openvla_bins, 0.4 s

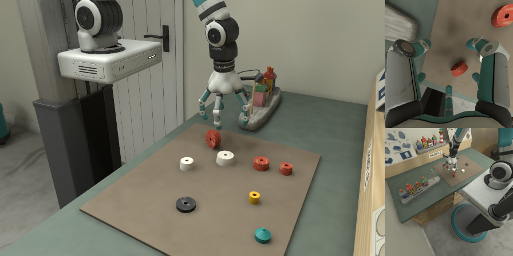R 107 -40 905, 11 85 51, -88 32 -36, 116, tips 0 -66 147, 62 -20 147, 39 54 147, -39 54 147, -63 -20 147. Base. Camera 1292, 1 -90 -44

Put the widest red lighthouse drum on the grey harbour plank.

130 135 131 108 116 158 188 128 128 128 128 128 128 128 128 128 128 128 128 128 128 128 128 128 128
